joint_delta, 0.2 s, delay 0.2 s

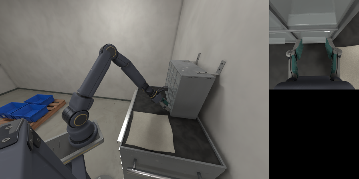R joints -20 38 -23 109 89 -23 135, 641 -109 1003, 55 -55 -63, -70 -71 0, 56. Camera 161 -386 1432, 49 71 -50, 82 -57 0

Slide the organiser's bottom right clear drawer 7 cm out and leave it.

R491494502511497493509490
